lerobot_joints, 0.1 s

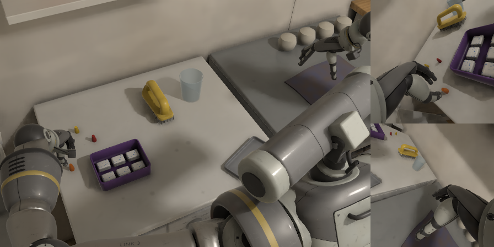R joints 137 81 -78 125 -87 74 -159, 600 -280 179, 0 0 -100, 91 42 0, 81, tips 13 -10 103, 18 89 104, 3 90 105, -11 90 102, -24 88 86. L joints -38 102 70 90 107 -52 -24, 702 425 53, 0 0 -100, -87 50 0, 26, tips 12 -20 105, 20 -59 105, 5 -58 106, -8 -33 56, -18 -33 50. Torso joints 110. Camera -30 436 897, 61 -30 -73, -43 -90 1
{"right_j1.pos": 137.3, "right_j2.pos": 81.5, "right_j3.pos": -77.7, "right_j4.pos": 124.8, "right_j5.pos": -87.5, "right_j6.pos": 73.7, "right_j7.pos": -159.1, "right_grip.pos": 100, "right_thumb_x.pos": 12.5, "right_thumb_y.pos": -10.4, "right_thumb_z.pos": 103.3, "right_index_x.pos": 17.7, "right_index_y.pos": 89.0, "right_index_z.pos": 104.3, "right_middle_x.pos": 3.3, "right_middle_y.pos": 89.6, "right_middle_z.pos": 105.3, "right_ring_x.pos": -10.5, "right_ring_y.pos": 89.9, "right_ring_z.pos": 102.2, "right_little_x.pos": -23.7, "right_little_y.pos": 87.8, "right_little_z.pos": 85.8, "left_j1.pos": -37.8, "left_j2.pos": 102.2, "left_j3.pos": 70.3, "left_j4.pos": 89.8, "left_j5.pos": 107.4, "left_j6.pos": -51.9, "left_j7.pos": -23.8, "left_grip.pos": 32, "left_thumb_x.pos": 12.5, "left_thumb_y.pos": -20.4, "left_thumb_z.pos": 104.6, "left_index_x.pos": 19.8, "left_index_y.pos": -58.7, "left_index_z.pos": 105.5, "left_middle_x.pos": 5.3, "left_middle_y.pos": -58.5, "left_middle_z.pos": 105.6, "left_ring_x.pos": -8.4, "left_ring_y.pos": -33.5, "left_ring_z.pos": 55.6, "left_little_x.pos": -17.9, "left_little_y.pos": -32.9, "left_little_z.pos": 50.1, "t1.pos": 109.8}

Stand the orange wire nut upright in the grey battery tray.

{"right_j1.pos": 137.3, "right_j2.pos": 81.5, "right_j3.pos": -77.7, "right_j4.pos": 124.7, "right_j5.pos": -87.5, "right_j6.pos": 73.7, "right_j7.pos": -159.1, "right_grip.pos": 100, "right_thumb_x.pos": 12.5, "right_thumb_y.pos": -10.3, "right_thumb_z.pos": 103.3, "right_index_x.pos": 17.8, "right_index_y.pos": 89.0, "right_index_z.pos": 104.3, "right_middle_x.pos": 3.3, "right_middle_y.pos": 89.6, "right_middle_z.pos": 105.3, "right_ring_x.pos": -10.6, "right_ring_y.pos": 89.9, "right_ring_z.pos": 102.2, "right_little_x.pos": -23.7, "right_little_y.pos": 87.8, "right_little_z.pos": 85.8, "left_j1.pos": -38.1, "left_j2.pos": 102.0, "left_j3.pos": 70.0, "left_j4.pos": 90.3, "left_j5.pos": 107.2, "left_j6.pos": -51.3, "left_j7.pos": -23.6, "left_grip.pos": 32, "left_thumb_x.pos": 12.4, "left_thumb_y.pos": -20.2, "left_thumb_z.pos": 104.8, "left_index_x.pos": 20.1, "left_index_y.pos": -58.2, "left_index_z.pos": 104.8, "left_middle_x.pos": 5.3, "left_middle_y.pos": -58.8, "left_middle_z.pos": 105.8, "left_ring_x.pos": -8.5, "left_ring_y.pos": -33.5, "left_ring_z.pos": 55.3, "left_little_x.pos": -17.6, "left_little_y.pos": -33.0, "left_little_z.pos": 50.0, "t1.pos": 109.8}
